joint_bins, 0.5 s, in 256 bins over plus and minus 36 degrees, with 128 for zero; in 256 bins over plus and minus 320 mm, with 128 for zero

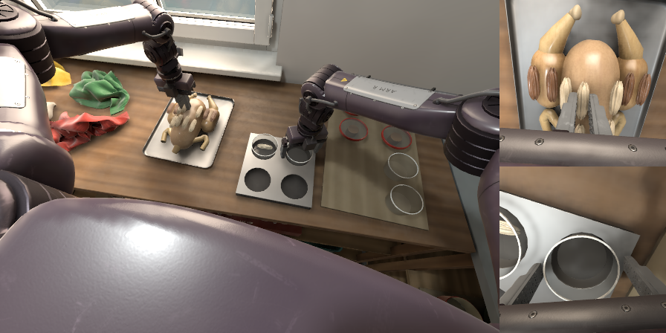R joints 87 2 -116 63 -65 8 123, 533 -6 43, 0 0 -100, 50 -86 0, 106. L joints 94 52 -117 65 -68 14 112, 550 423 93, 1 -5 -100, 11 -99 5, 14. Torso joints 749. Base. Camera 118 24 661, 44 16 -89, 34 -94 0

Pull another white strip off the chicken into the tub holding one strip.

135 132 133 136 122 129 131 246 138 132 132 136 116 127 128 21 128 128 128 128
